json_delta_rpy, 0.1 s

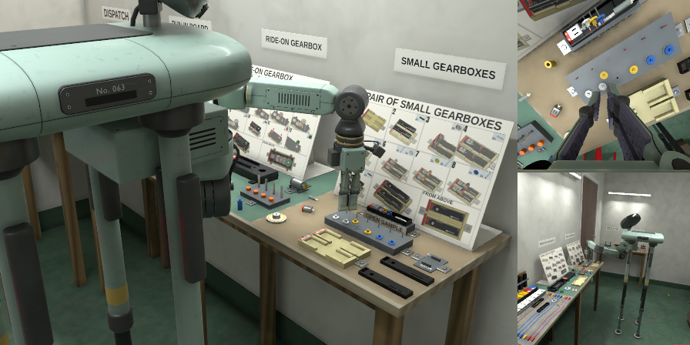R 640 -9 76, 0 0 -100, -51 -86 0, 11. Base. Camera -285 -774 628, 60 71 -37, 76 -65 -1

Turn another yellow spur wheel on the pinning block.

{"arm": {"position": {"x": 3.1, "y": -2.2, "z": -6.8}}}
